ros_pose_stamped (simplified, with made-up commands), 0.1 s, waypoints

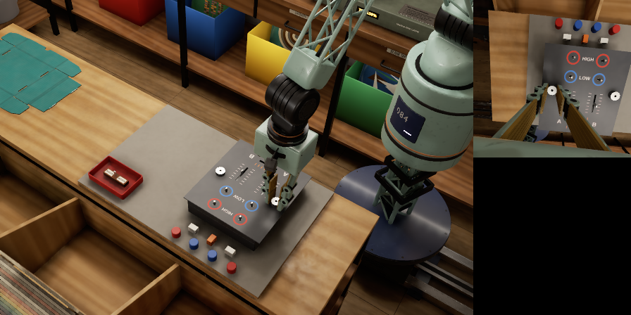R 736 137 101, 0 0 -100, 40 -92 0, 24. Base. Camera 1253 761 1154, -35 -56 -75, -87 49 4
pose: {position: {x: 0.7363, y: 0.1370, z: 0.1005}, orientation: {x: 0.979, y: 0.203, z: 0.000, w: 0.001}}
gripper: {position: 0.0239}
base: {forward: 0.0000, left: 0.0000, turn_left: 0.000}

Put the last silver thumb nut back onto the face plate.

pose: {position: {x: 0.7365, y: 0.1373, z: 0.1005}, orientation: {x: 0.962, y: 0.275, z: 0.000, w: 0.001}}
gripper: {position: 0.0342}
base: {forward: -0.0002, left: 0.0001, turn_left: 0.000}
